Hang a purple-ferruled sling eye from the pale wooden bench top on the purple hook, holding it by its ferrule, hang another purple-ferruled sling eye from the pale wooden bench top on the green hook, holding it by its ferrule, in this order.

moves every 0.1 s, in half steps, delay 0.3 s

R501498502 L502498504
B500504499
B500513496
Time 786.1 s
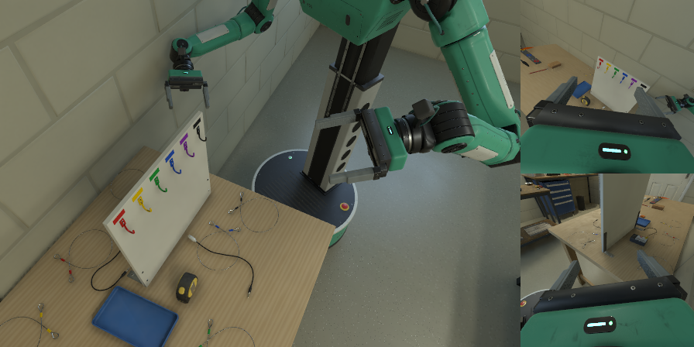C554 R453697460522532408407480470110e508679575 L535617350403524491488490599110e660651390

B500525491
B501538487
B501548483
B501556481
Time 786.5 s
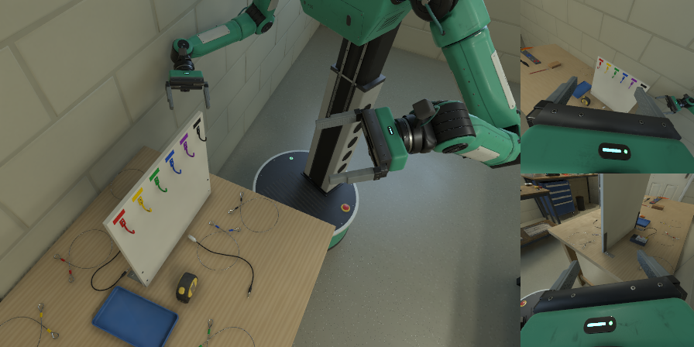C554 R454698459521532408406480471110e510679574 L535617349403524492489490599110e661651388

B501562478
B502566477
B502565477
B502561479
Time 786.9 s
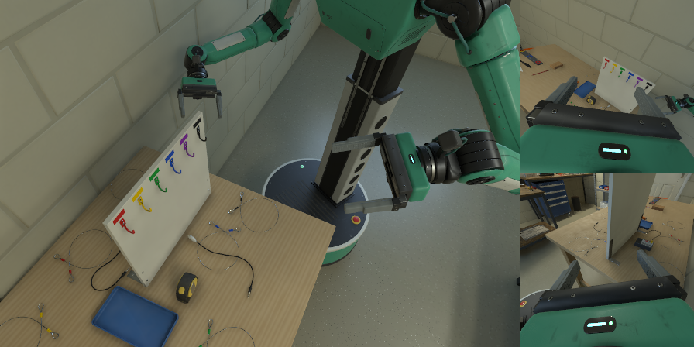C554 R466697448517532407405480476110e525679562 L541617334403524497494490599110e667651369

B501557481
B501548484
B501538487
B501526490
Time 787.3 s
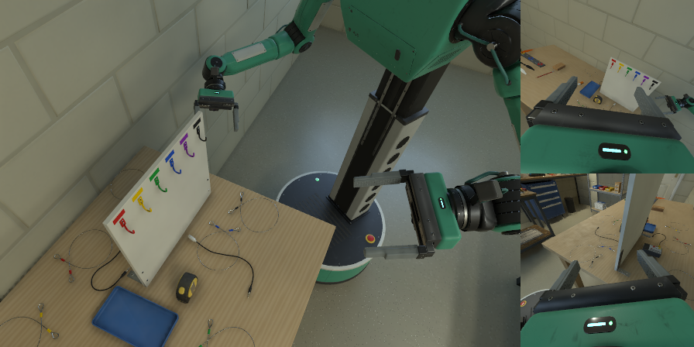C554 R479697434510532406404480482110e546679544 L546618315403524503501490599110e674651342

B500513495
hold
R499500507
hold
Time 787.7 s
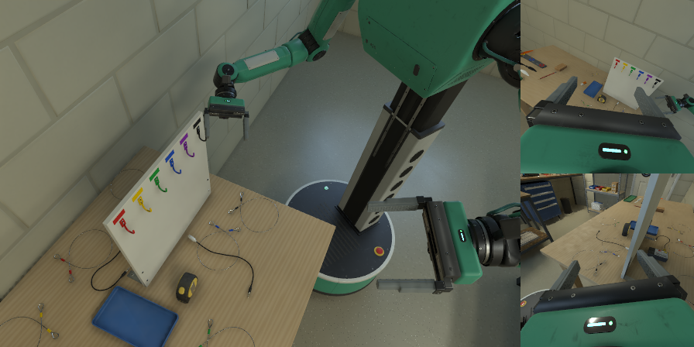C554 R486697426507532406403480486110e558679533 L549618305403524507504490599110e678651325

hold
hold
hold
hold
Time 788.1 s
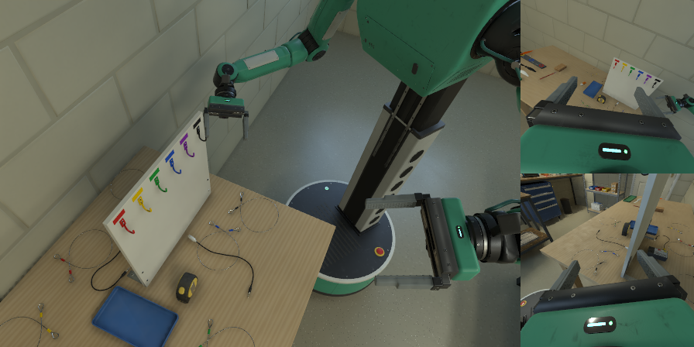C554 R485698427507532406403480486110e558679532 L548617306403524507504490599110e678651324

hold
R486502507503496512460
R471506510508492525460
R452512515513486540460
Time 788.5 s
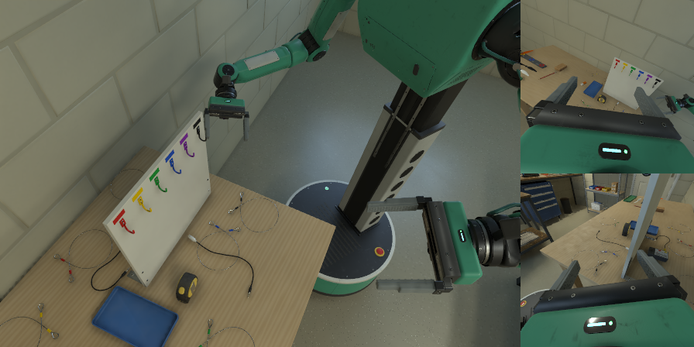C554 R486697426507532406403480486110e558679532 L549617305403524507504490599110e679651324

R438516519516482550460
R430516521518478556460
R428518522520474559500
R426518523522472558500
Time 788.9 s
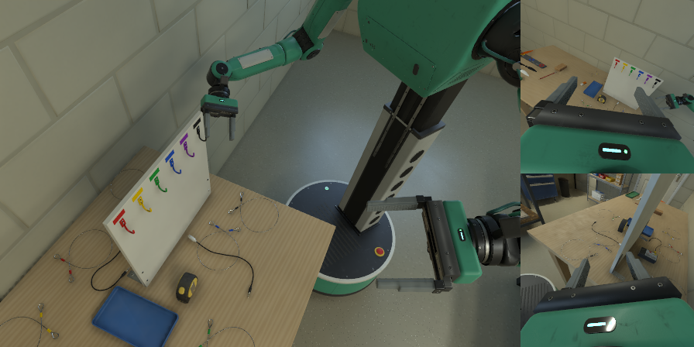C554 R478700428506540409411460477070e553678532 L549617305403524507504490599110e678651324

R427520520523470556500
R428520513523468556500
R432522507522466554500
R436522500524462553500
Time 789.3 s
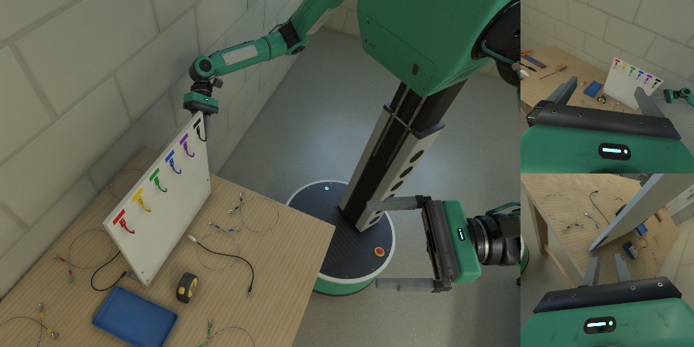C554 R462704433503555417441434454030e539674533 L548617305403524507504490599110e679651325

R438524497525462550500
R441526489526460548500
R442528482525458546500
R445530474526456543500
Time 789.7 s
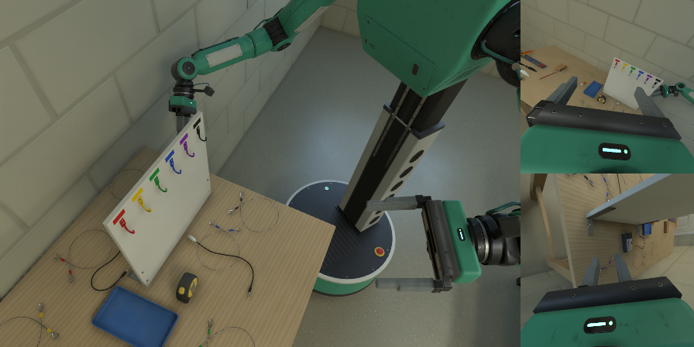C554 R448709433499569427485428432030e525669529 L548617305403524507504490599110e679651325

R448534467527454542500
R449534465527454542500
R450534462528452540500
R454534460529450537500
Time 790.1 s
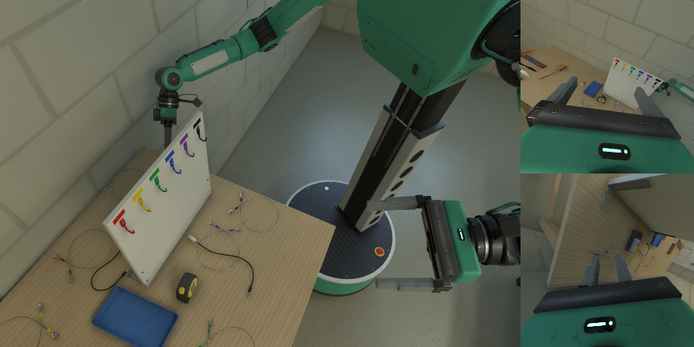C554 R435716428495580440530444423030e513664520 L548617305403524507504490599110e679651325

R456534464529450532500
R464542473528452531500
R477546485527454527500
R491540495520464519500
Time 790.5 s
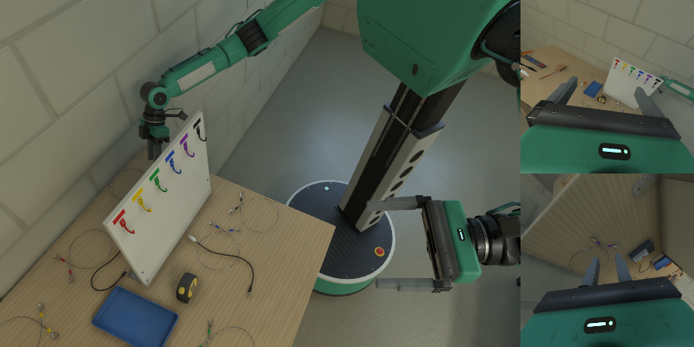C554 R425724420490589455569474433030e503659505 L548617305403524507504490599110e679651325

R498528501515476513500
R502514504508488507500
R502504504
hold
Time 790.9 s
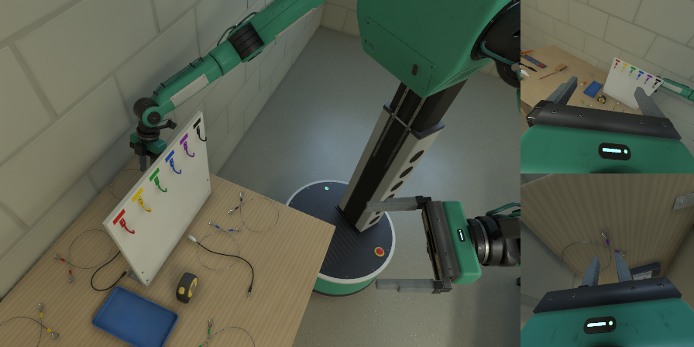C554 R420733416486593467589497454030e498654491 L548617305403524507504490599110e679651325

hold
hold
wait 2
R504496503
hold
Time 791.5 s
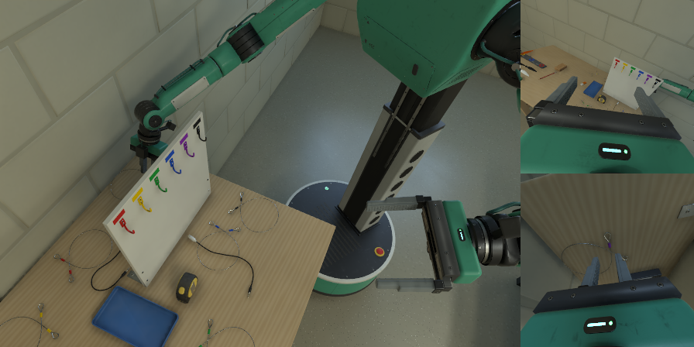C554 R420734416485594469590500457030e498654489 L549617305403524507504490599110e679651325

R502496504
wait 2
R504510498500500500486
R506522495500498500500
R508530494
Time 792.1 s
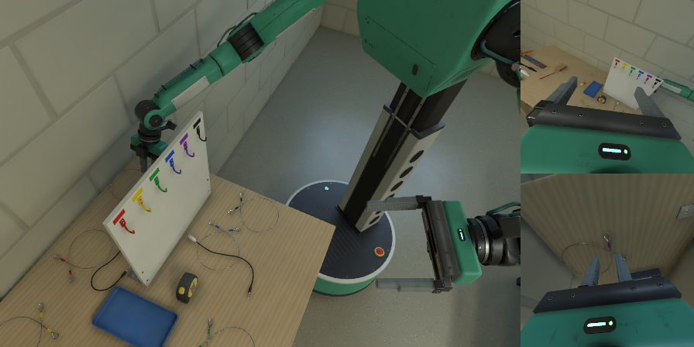C554 R420734417485594469590500457030e498654490 L549617305403524507504490599110e679651325

R506532495
R505528497
R504520500
R504514503
